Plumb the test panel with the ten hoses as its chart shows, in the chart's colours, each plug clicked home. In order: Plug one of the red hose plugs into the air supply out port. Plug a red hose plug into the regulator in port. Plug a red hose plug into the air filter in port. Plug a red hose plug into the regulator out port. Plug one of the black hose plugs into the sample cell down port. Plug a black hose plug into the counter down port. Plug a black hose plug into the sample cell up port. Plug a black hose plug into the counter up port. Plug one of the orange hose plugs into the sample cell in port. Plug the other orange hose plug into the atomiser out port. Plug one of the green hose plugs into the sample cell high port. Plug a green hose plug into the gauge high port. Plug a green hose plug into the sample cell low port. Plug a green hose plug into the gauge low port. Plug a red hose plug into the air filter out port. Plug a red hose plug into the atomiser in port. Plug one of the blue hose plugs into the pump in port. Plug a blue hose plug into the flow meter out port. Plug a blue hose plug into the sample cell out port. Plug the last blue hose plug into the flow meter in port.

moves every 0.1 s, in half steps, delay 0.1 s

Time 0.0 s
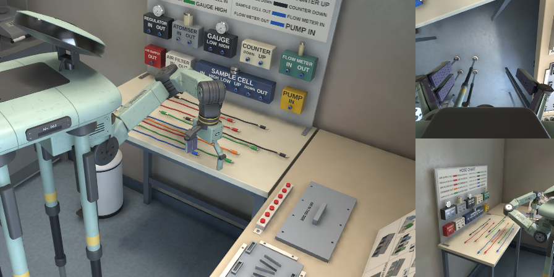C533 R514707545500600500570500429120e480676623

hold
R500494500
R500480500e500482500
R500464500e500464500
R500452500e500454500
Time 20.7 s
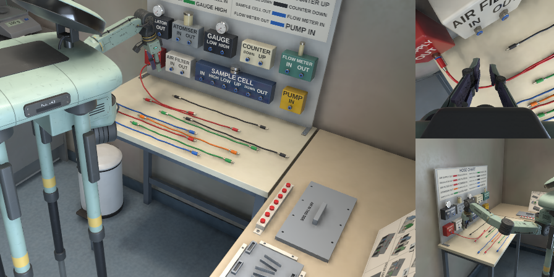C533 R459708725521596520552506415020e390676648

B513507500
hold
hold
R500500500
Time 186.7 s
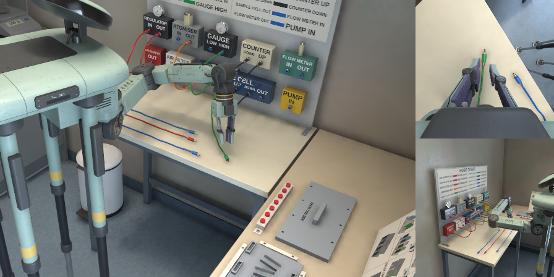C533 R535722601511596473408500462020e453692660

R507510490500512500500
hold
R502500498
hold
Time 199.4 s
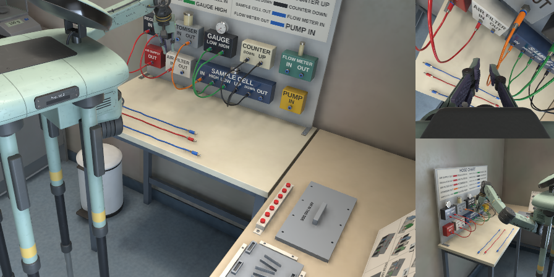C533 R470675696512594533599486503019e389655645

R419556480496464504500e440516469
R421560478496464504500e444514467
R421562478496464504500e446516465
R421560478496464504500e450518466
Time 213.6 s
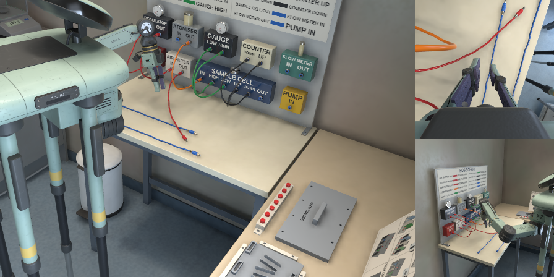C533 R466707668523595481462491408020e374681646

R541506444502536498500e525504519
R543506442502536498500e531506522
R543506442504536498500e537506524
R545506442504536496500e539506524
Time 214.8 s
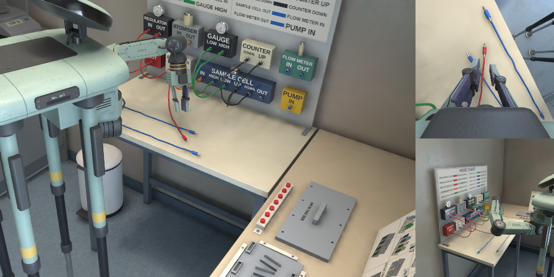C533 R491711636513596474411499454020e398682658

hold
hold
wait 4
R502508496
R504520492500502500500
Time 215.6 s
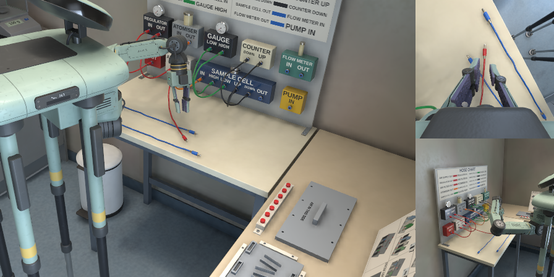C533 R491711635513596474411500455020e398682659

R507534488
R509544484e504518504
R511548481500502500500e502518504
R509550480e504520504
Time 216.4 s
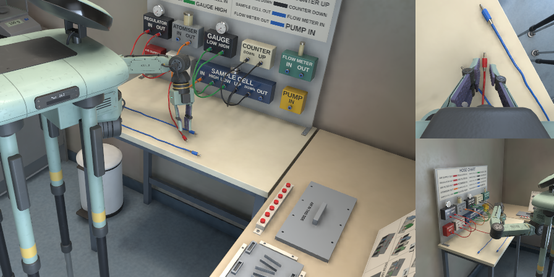C533 R495730628513596473410500457020e400691660

R502526496
R500522500
R500516500
R500510500
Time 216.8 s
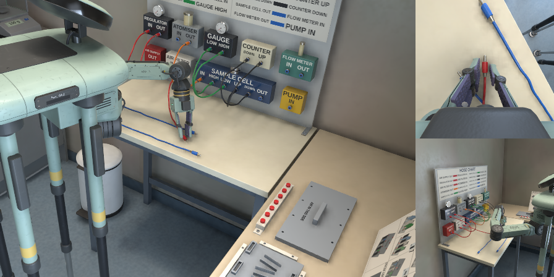C533 R495735628513596473410500457020e400694660

hold
hold
R500502500500500500480
hold
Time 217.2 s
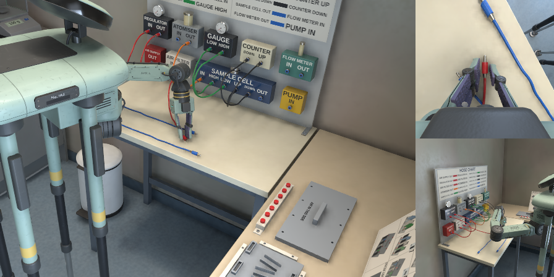C533 R495736627513596473410500457019e400695660

hold
R500502500
hold
hold
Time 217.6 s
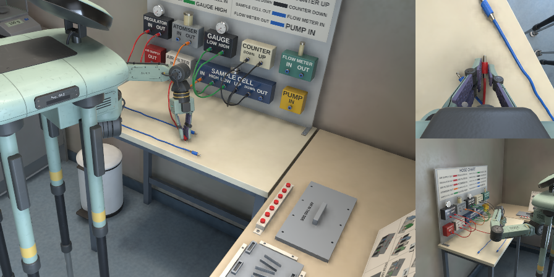C533 R495736627513596474410501457012e400695660

hold
hold
hold
hold
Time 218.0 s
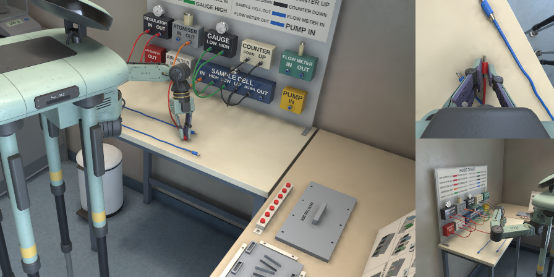C533 R495736627513596473410501457011e400695660

R500494500
R498486500
R498470504500498500500
R496458508500494500500e496468496
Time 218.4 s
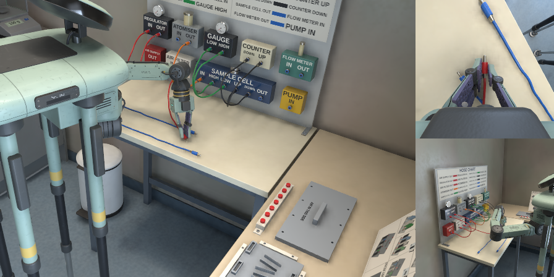C533 R495733628513596474410500456011e400693660

R491450514500486502500e486468495
R485448523500478500500e475470489
R480448533500470500500
R476452537500466500500
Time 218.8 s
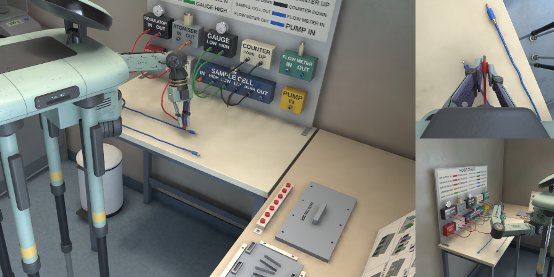C533 R492723632516596476416501445011e397688659

R474452539500464500500
R474452543500464500500
R472452545500464500500e463468476
R472456545502462502500e465462474
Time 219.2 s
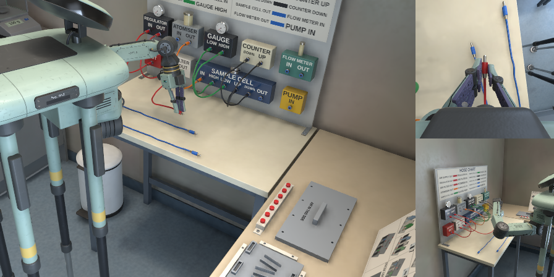C533 R487712640523596481434501425011e388682655

R470456550500462502500e469468476
R471458552500464500500e469474476
R469460554500464500500e471474475
R469458554500462500500e475474475
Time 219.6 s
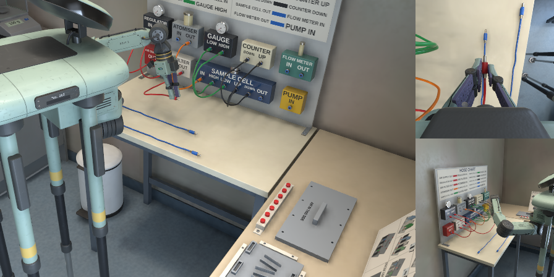C533 R480703652527596488458500409011e380676649

R471460554500464500500e479474477
R469460554502464500500e481472477
R469460554502464500500e483470477
R467458556500462500500
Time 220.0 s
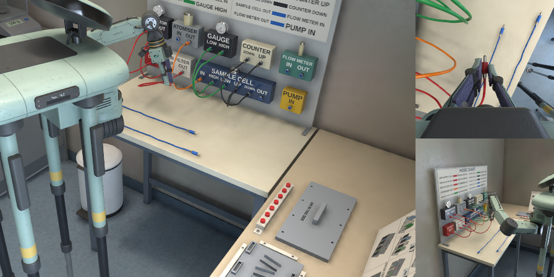C533 R473694663529596496485501401011e375670644

R469460554500462500500
R471460554500464500500
R471460554500464500500e499466482
R471462554502464502500e501464482
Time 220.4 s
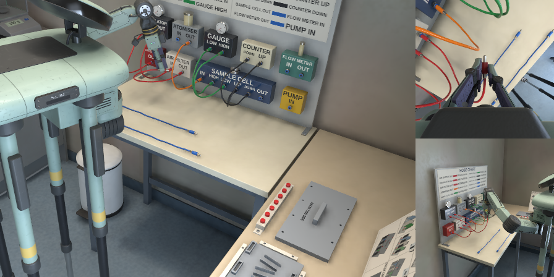C533 R466685675529596503512500401011e373664640

R477466555502462502500e510474494
R487472557502462500500e519494511
R501480558500464500500e525494517
R509488560500464500500e531486516
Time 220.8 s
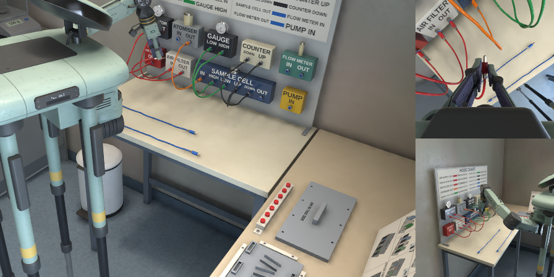C533 R462678687527596512540500408011e375659639

R515490561502462500500e537496524
R519494561502462500500e541502528
R521496559502462500500
R519494559502462502500
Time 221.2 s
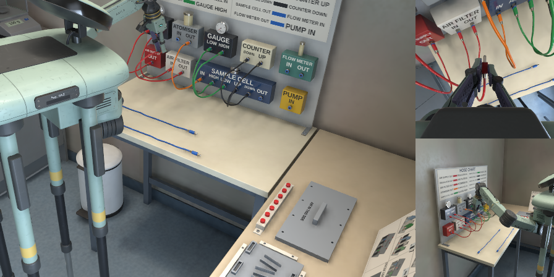C533 R466676701523596518564499423011e383658644

R519492559502464500500
R519494557502466500500
R519496557502472500500
R521496551502478500500e551486511
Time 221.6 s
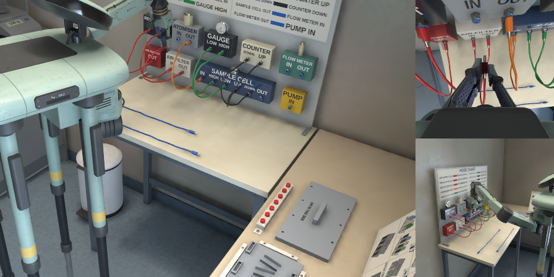C533 R469674714517596524582500443011e394655648

R518498541500488500500
R516498531502494500500
R513500521502498500500
R509500512
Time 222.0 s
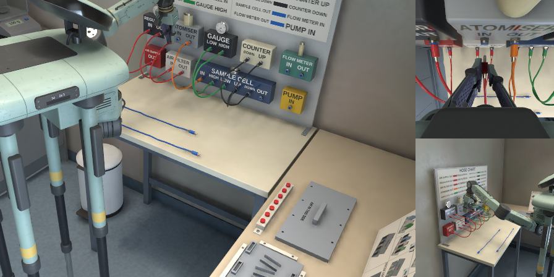C533 R473674722515596525587500450011e404654650

R504500506
R500500502
hold
hold
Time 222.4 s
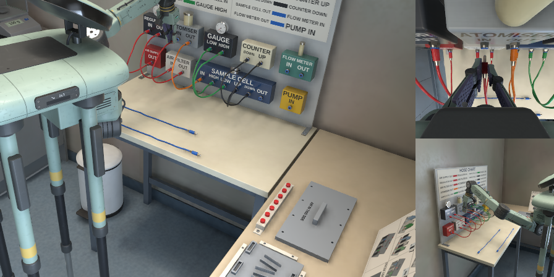C533 R474674723515596525586500450011e406654651

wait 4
R502500504
R504500506
R505500510502498500500
R507500512
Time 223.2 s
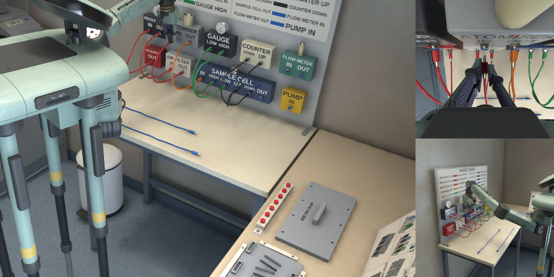C533 R474674724515596525586500450011e407654651

R507500512
R507500512
R509500514502500498500
R511502517
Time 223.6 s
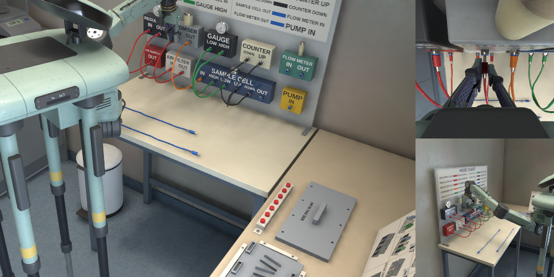C533 R476674726514595526587500450011e409654652

R515504523504500498500
R517504527506500498500
R519506529508500496500
R520506531510500494500
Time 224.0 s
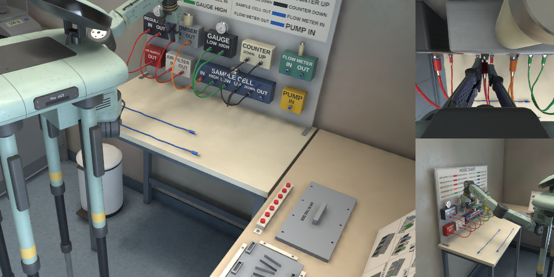C533 R477674728514596525587500450011e413655653

R520508531
hold
hold
R511506517508500496500
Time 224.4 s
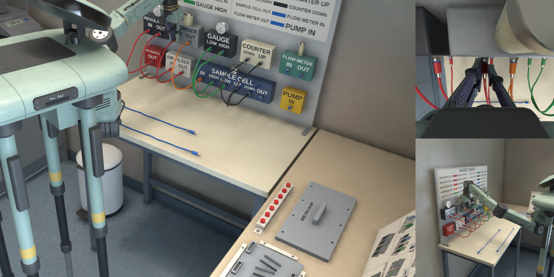C533 R477674729515596526587500450011e414655654

R506504510506500498500
R502502502504500498500
R498500496500500500500
R498500496
